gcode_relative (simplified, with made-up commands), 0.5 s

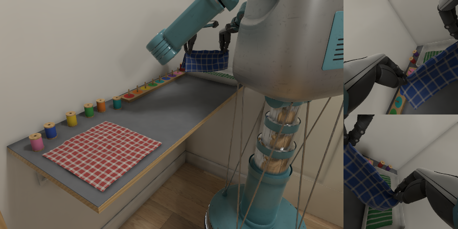R 460 -4 168, 11 -6 -99, 99 4 11, 0, tips 15 38 125, 21 51 126, 4 51 127. L 469 184 169, 11 -6 -99, -99 2 -11, 0, tips 14 -39 125, 22 -50 126, 6 -50 125. Base. Camera -620 702 461, 82 -33 -47, -36 -93 3

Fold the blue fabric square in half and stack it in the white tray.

T1 G91 G1 X1.7 Y-14.3 Z-0.5 A-0.6 B-0.9 C-3.8 S0.0
T2 G91 G1 X17.3 Y-15.6 Z-0.5 A-0.5 B-1.4 C-4.5 S0.0
